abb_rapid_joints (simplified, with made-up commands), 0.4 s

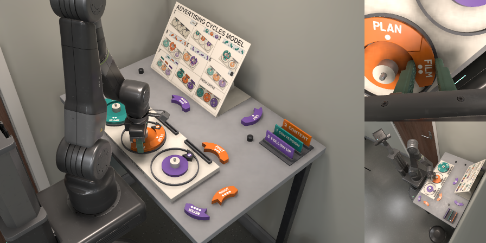R joints -32 22 133 0 25 75, 283 61 44, 0 0 -100, -68 -74 0, 30. Torso joints 468. Base. Camera -210 -767 1040, 46 57 -68, 77 -63 0
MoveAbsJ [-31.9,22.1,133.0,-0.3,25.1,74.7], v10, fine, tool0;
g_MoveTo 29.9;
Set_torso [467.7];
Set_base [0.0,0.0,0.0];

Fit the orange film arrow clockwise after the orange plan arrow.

MoveAbsJ [-31.9,22.4,133.2,-0.3,24.6,74.7], v10, fine, tool0;
g_MoveTo 41.9;
Set_base [0.0,-0.1,0.0];
